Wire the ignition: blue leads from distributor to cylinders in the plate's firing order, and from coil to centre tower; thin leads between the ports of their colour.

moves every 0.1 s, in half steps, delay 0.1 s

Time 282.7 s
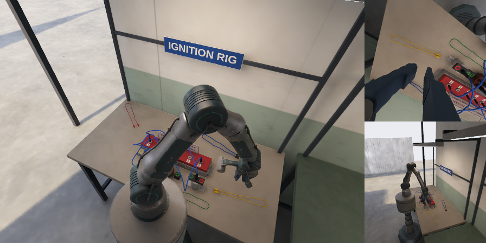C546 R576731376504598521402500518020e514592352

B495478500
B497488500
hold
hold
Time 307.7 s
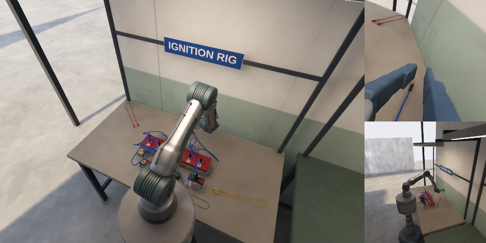C546 R524750504466552578583477551020e522632416

R500586524509514525500
R499600508505510517500
R498598500503506508500
R495584497
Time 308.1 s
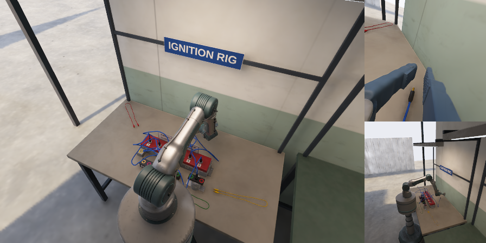C546 R525766511465541584590490542020e527653423

R495564497
R497534496
R497512496500500500500
hold
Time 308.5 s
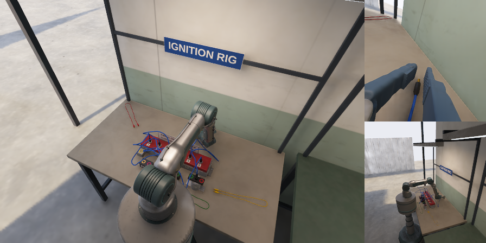C546 R525780511466540585591490541020e528666425

hold
R507518495
R515540493500498498500
R513544494
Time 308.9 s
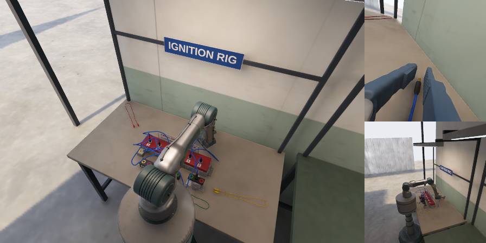C546 R525782510466540585591491541020e529668425

R503532495500498500500
R497520496
R498514498
R500506498
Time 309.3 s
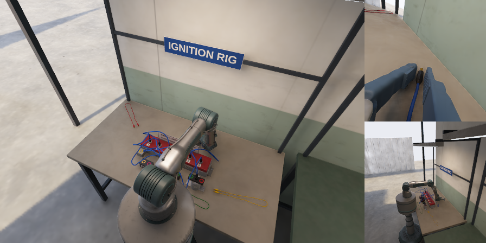C546 R527790510464541584590491543020e530676425

hold
R500500498500500498480
hold
hold
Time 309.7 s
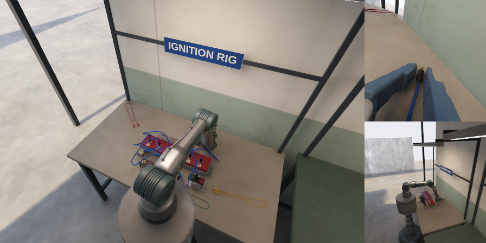C546 R527790510464540584590490543020e530677425

hold
R498500498
hold
hold
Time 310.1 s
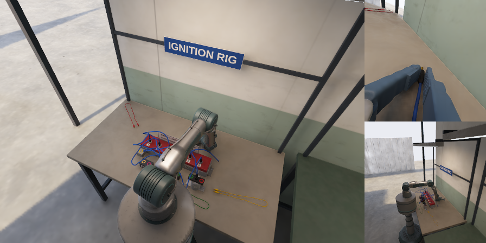C546 R527790510464541584590490543012e530676425

hold
R498474498
R493446497498496498500
R487418494493488497500
R480410491489480496500
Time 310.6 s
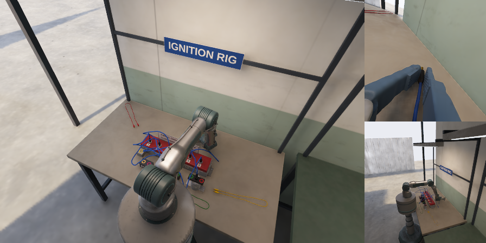C546 R527786510464541584590490543012e530671425

R476408488485474495500
R471412487482470493500
R469414485480468491500
R469414485479470487500
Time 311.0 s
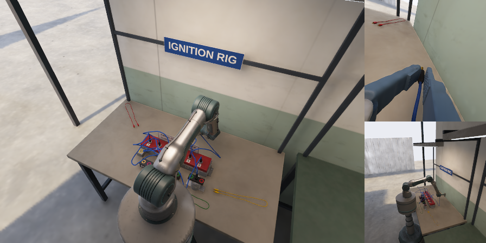C546 R522768508453550573581491558011e528652422

R471412485479470485500
R471412485479470484500
R473414485481472483500
R473414485482474481500
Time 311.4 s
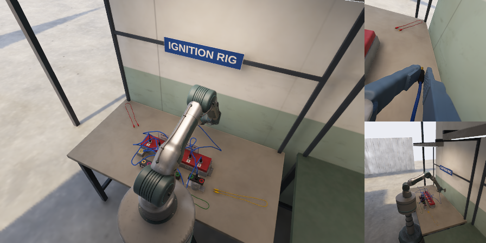C546 R516751505446564554566494575011e521636418

R475420484482476481500
R479430487485478482500
R486458492492486489500
hold
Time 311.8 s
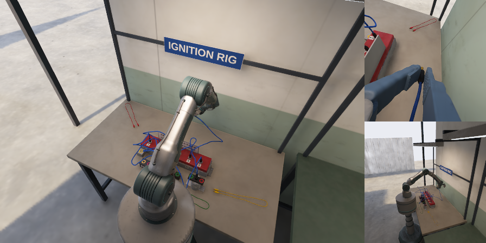C546 R512735502447577536552496585011e513623415

R497496496
hold
hold
hold
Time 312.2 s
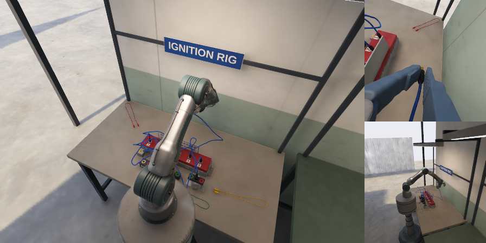C546 R512733502448578534550496586011e512622414

B496499500
B486497500
B473493500
R499494492 B461490499
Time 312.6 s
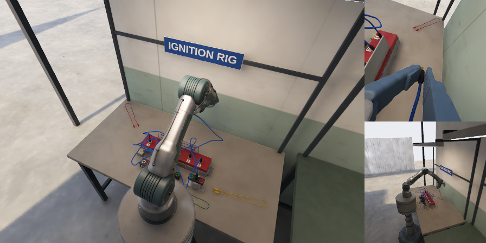C546 R512734500448578534550496586011e513622412

B451488499
B443486499
B437485500
B434484499
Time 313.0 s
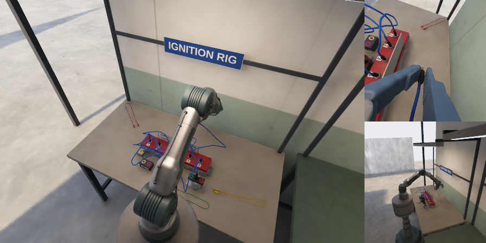C546 R515733480448578534550496586011e516622392

B435484499
B439485499
B445486499
B453488499
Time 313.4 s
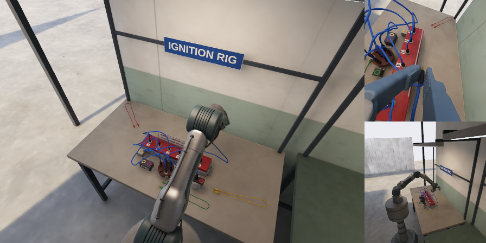C546 R520733453448578535551496586011e521622366

B464491500
B476495500
B489498500
hold
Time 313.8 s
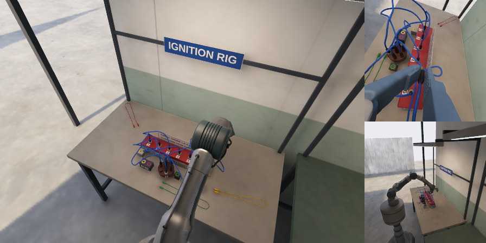C546 R523733437448578535551496586011e523623350

hold
hold
R499494492500500500500
hold
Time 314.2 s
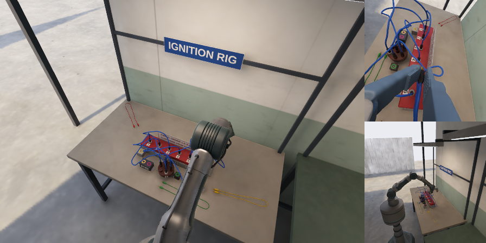C546 R522734437448578534551496586011e523622349

hold
R498498498
hold
hold
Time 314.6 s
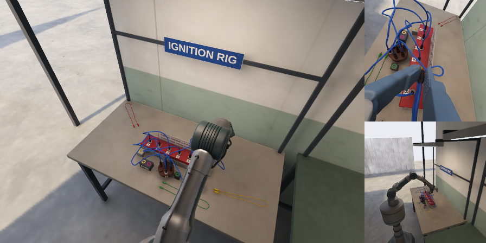C546 R522734436448578534551496586011e523622349

R488468492494492491500
R482438489491482481500
R475414486488476476500
R472416483487476474500
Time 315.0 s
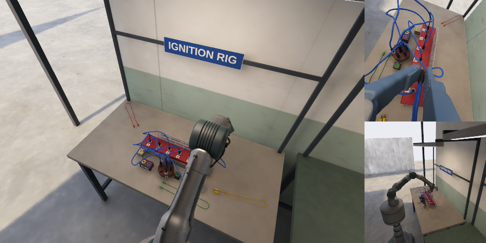C546 R521728436451582529545496589011e520618347

R467430475489476472500
R460450469491476471500
R449480454491476471500
R441504442493476471500
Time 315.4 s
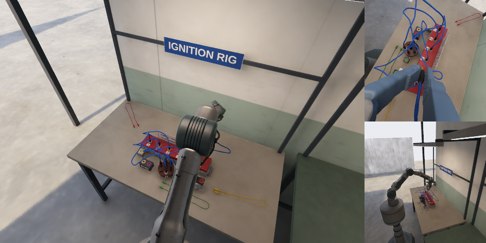C546 R515714431464592515529496596011e510609343

R436518436496474468500
R436518436499474470500
R436518436499476470500
R436518438501476471500
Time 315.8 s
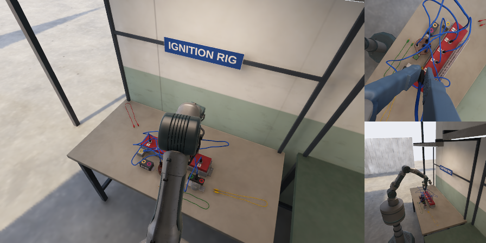C546 R502717419483598507510494599011e498601336

R434518439503474471500
R434518439503474473500
R437522442506474475500
R440528448508472474500
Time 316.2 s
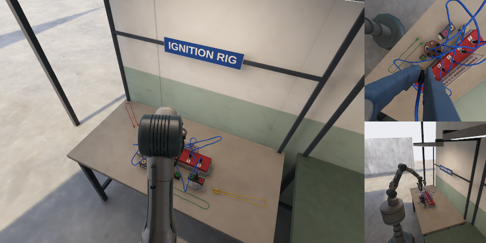C546 R489721407502600508491492599011e486595329

R447542463508472476500
R452556480508470478500
R460564493509472480500
R465558498507474484500
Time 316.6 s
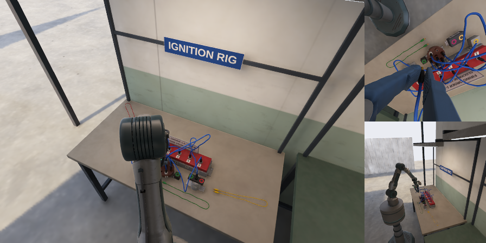C546 R477730399517597516469490595011e476595329

R479536498505484493500
hold
hold
hold
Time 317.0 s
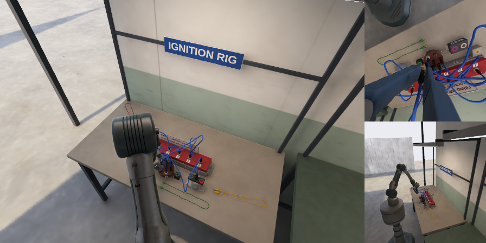C546 R472739399522595522457489590011e471599333

hold
hold
hold
R504496497
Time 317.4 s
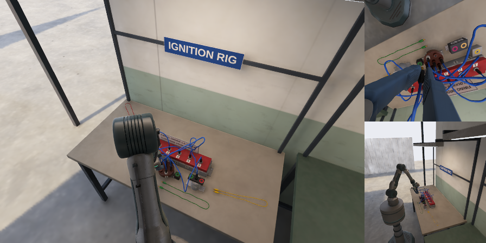C546 R472739399522595521457489590011e471599333

hold
hold
R502498498
hold
R496510499501496496500
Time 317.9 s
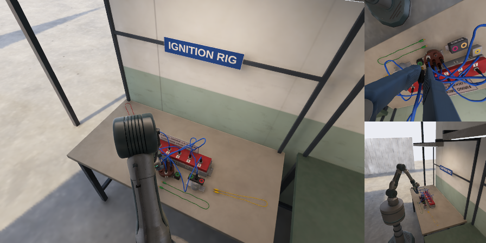C546 R473738399522595521457489590011e471599333

R487532504505490493500
R475556511506484489500
R466572514506480487500
R467576522508480486500
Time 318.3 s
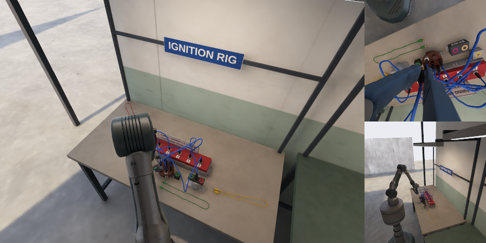C546 R470745401524594525451490587011e467603338

R474574535508480488500
R487560543507486493500
R506542546
R520524543502498500500
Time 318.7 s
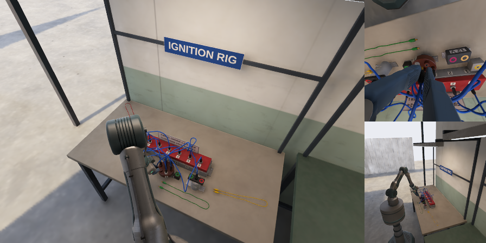C546 R464760408529590532440491579011e459616349

R525514536
R520508523
hold
hold
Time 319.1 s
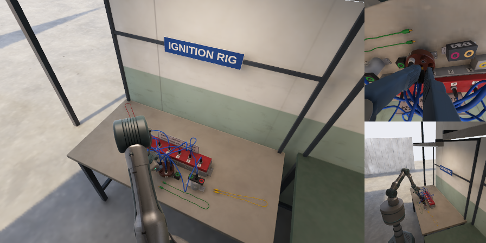C546 R468765415529590533439491579011e461621354

R500496498
hold
hold
hold
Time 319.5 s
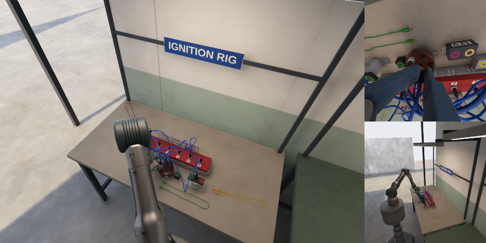C546 R468765416529590533439491579011e462622354

hold
hold
hold
R502500498
R502516498
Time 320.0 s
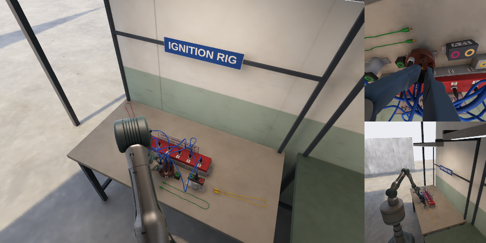C546 R468765416529590533439491579011e462622354

R499530496502500500500
R499530496
R500518498502500500500
R504508497
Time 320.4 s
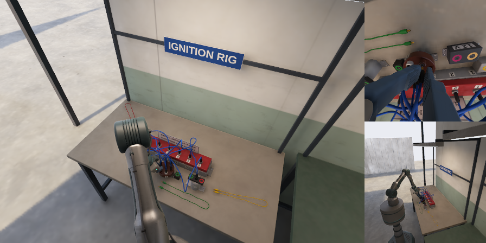C546 R468770416529590534439490579011e460625356

R504504497
R502504498
hold
R501502496
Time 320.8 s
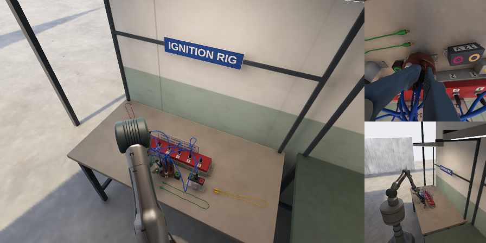C546 R468771416529589534439490579011e460627357

R501502496
R503502495
R504502497
hold
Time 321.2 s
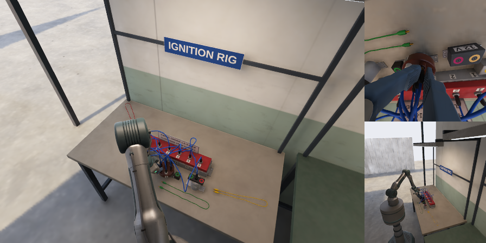C546 R468772416529589534439490579011e460627357

hold
hold
R502506498
R502512500
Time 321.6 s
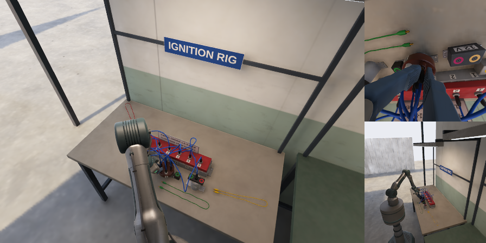C546 R468772416529589534439490579011e460627357

R504518499
R504520499
R504524499
R504528501
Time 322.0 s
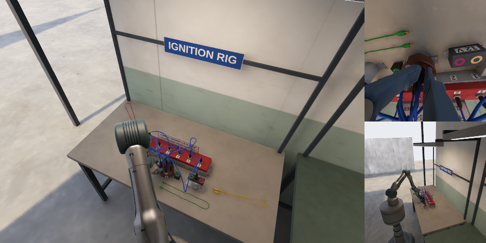C546 R468774416530589534439490579011e460629358

R504522501
hold
hold
hold
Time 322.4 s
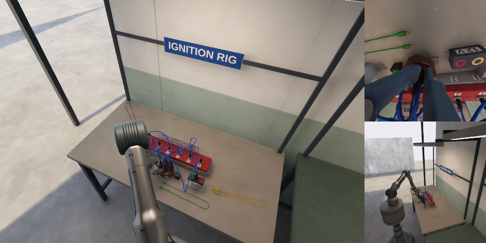C546 R468775416530589534439490579012e459630359

hold
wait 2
R504512501
R504506499
R504500499
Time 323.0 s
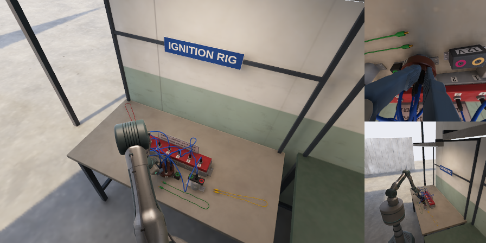C546 R468775416530589534439490579011e459630359

R502494498
R502492498
hold
hold
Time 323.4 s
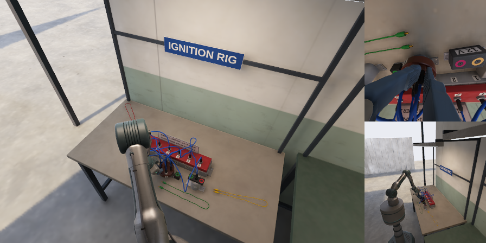C546 R468775416529590533439490579012e460630359

hold
hold
hold
hold
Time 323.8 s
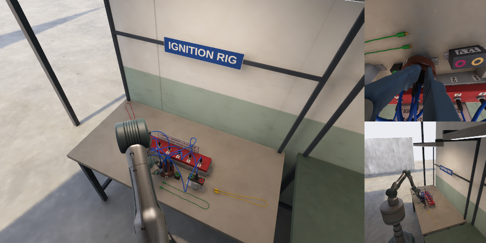C546 R468775416529590533439490579012e460629359

hold
hold
hold
hold
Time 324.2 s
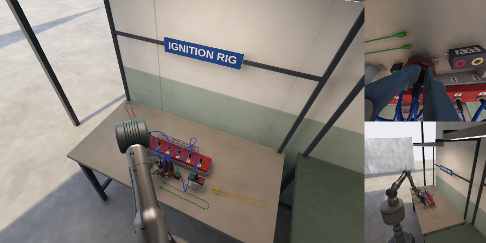C546 R468775416529590533439490579012e460629359

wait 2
R502496500
R502498500502500500510
R502498500502500500508
hold
R502498498
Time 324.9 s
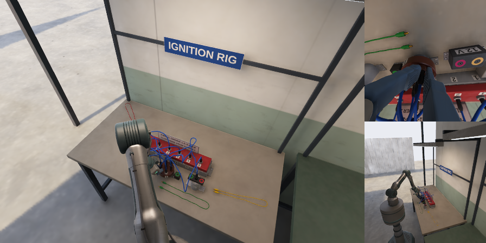C546 R468775416529589534439490579013e460630359

hold
R499490496
R499480496
R497466496
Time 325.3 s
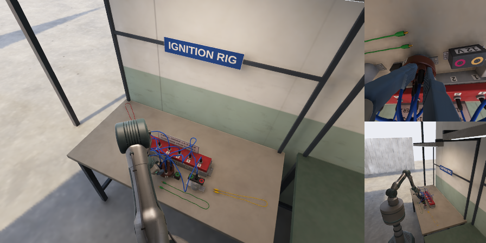C546 R468774416529589534439490579020e460629358

R494462489
R486470466
R480482443498500502500
R477492437496504511500
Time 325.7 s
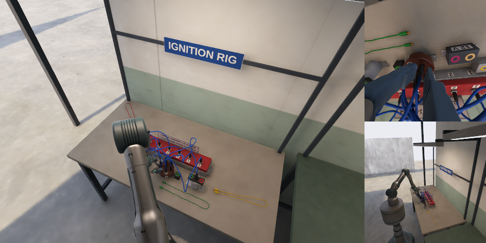C546 R466768414529589534439489579020e459624354

R478496445494508521500
R484500458491512530500
R488500468488514535500
R489500474490516536500
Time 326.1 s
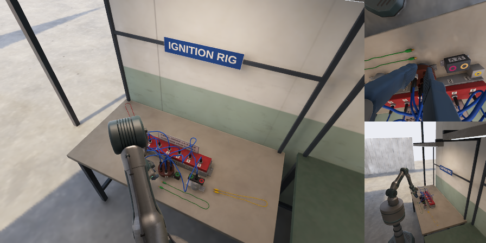C546 R461767403519594530445485582020e460618351

R489498472492516536500
R488498468494518534500
R486498470498520533503
R488504468500522533500
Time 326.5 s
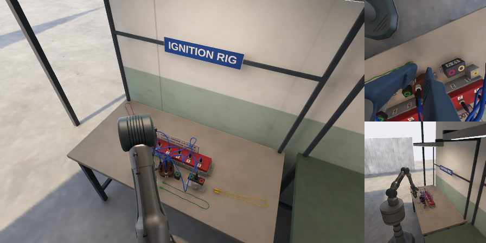C546 R459767398498597523459478589020e467615350

R490506465500522533500
R492506467502524532500
R492506465502524532500
R494508467501522530500
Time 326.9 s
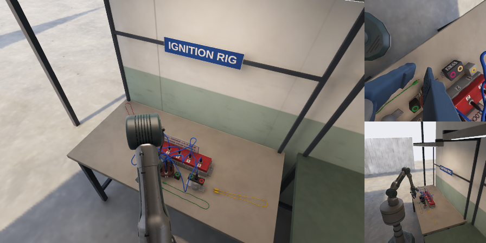C546 R456768392480595525480471594023e473615351

R494508469501522530500
R495510470502522532500
R497510472504524532500
R499512474504524532500
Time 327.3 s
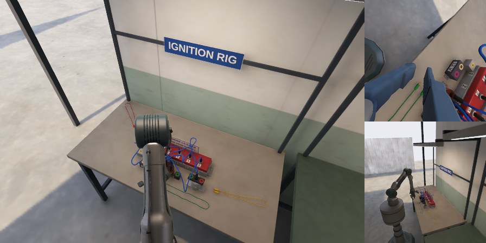C546 R455770386464588531502468595023e479619355

R502514477504522532500
R507516484504522532500
R513516496506522531500
R517516503506522531500
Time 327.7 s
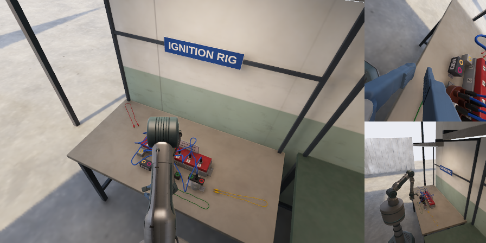C546 R455773382451578540525469592023e487629362

R520516511506522531500
R519514515506522531500
R519512515506522531500
R519510517508522531500
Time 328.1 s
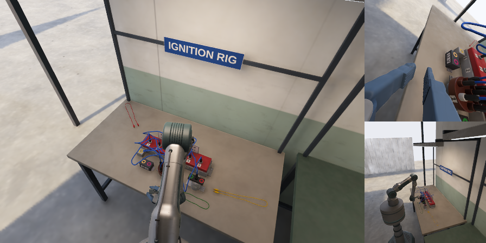C546 R459777384443564551546473585023e498643368

R520508519508522531500
R520506521508522531500
R520504521508522531500
R520502521507520529500
